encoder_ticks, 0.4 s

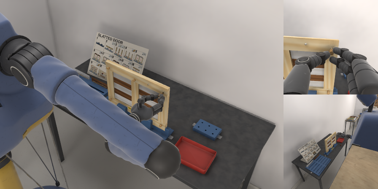R joints 9 78 -76 132 73 -17 128, 581 -446 283, 100 0 -2, 0 -100 0, 1, tips 0 -13 176, 15 15 178, -15 7 176. Torso joints 812. Base. Camera -453 -1115 1331, 62 46 -64, 60 -80 0
2148,2936,1184,3545,2878,1855,3507,1,0,-13,176,15,15,178,-15,7,176,812,0,0,2048

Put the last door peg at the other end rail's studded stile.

2154,2933,1189,3538,2867,1848,3512,0,0,-10,175,15,8,176,-15,7,176,812,0,0,2048
